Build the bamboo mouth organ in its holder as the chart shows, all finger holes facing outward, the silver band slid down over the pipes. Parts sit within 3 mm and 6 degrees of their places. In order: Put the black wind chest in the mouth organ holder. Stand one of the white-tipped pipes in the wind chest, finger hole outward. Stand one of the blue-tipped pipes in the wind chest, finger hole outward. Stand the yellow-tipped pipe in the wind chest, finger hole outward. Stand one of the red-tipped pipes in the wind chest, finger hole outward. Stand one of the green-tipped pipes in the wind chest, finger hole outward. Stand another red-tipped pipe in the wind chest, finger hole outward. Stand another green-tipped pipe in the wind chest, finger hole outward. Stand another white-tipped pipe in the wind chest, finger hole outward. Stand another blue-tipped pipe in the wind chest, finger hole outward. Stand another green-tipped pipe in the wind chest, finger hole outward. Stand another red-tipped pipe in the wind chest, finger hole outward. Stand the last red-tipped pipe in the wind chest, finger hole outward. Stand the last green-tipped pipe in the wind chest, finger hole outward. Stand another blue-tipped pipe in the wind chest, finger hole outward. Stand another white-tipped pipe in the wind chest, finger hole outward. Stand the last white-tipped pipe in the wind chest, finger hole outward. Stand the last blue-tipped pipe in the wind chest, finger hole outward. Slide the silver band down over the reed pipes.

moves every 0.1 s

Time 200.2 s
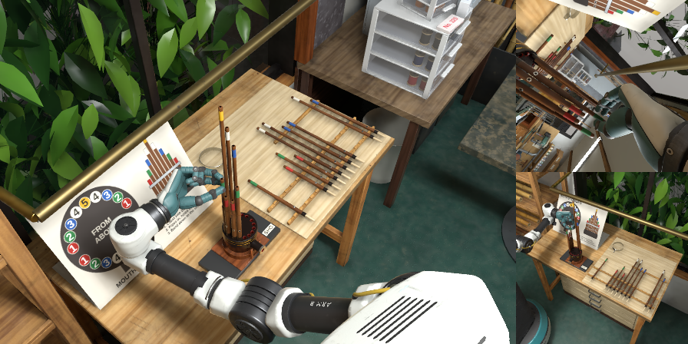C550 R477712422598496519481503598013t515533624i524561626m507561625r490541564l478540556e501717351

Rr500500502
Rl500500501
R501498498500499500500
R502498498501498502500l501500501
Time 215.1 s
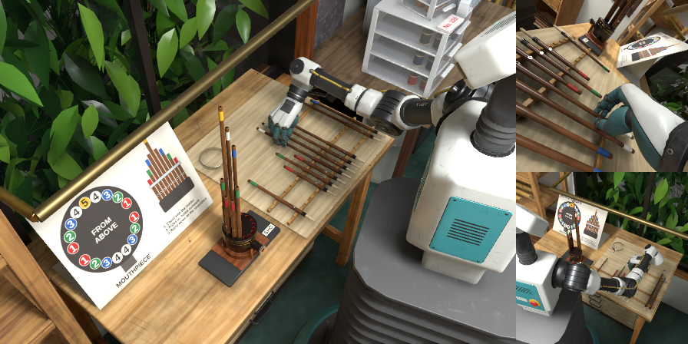C550 R519777519491599489440486421004t515537624i524556626m506556625r490540564l479539557e588718488

Ri499492497r500500497
Rl501501498
Rr500500497l500500498
hold
Rr500501497l500500498
hold
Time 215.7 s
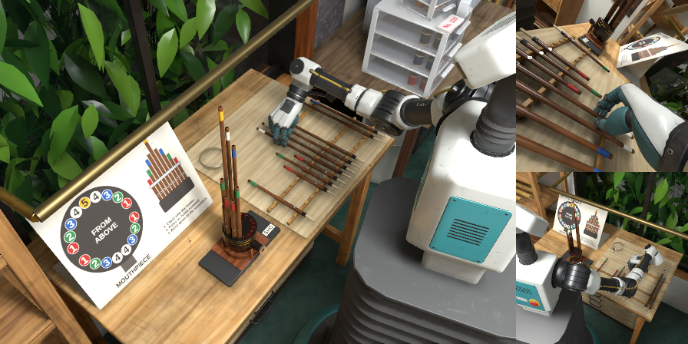C550 R519777519491599489440486421004t515537624i524556626m507556626r490540559l479540554e588718488

R501496498
R501485498r499501498l500501499
R501474500501500500500
R501469504503501499500
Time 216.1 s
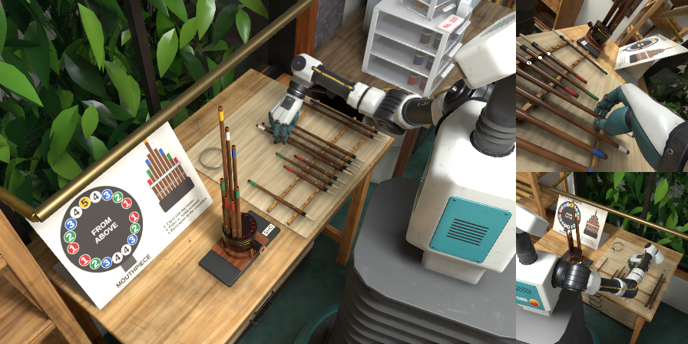C550 R519772519491599490440486421004t515537624i524556626m507556626r490541557l478541552e590718489

R500469507507502498500t502514495r500502499l500501499
R497470512513504496500
R495472515518506495500
R494474514520507495500
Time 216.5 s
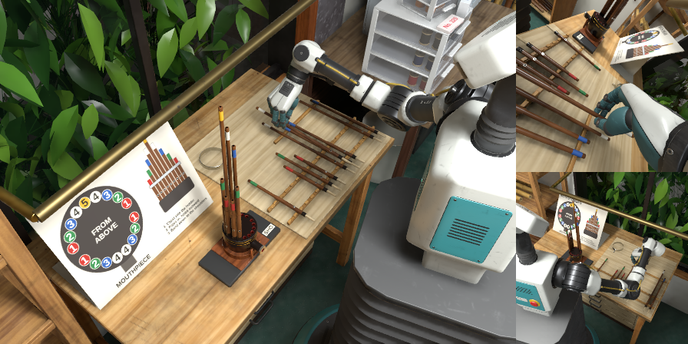C550 R518760525496600507435503424004t515537624i524556626m507556626r490543556l478542551e593717491

R494476511521507495500
R496476507521508495500
R499475503522509496500
R503474499522509497500
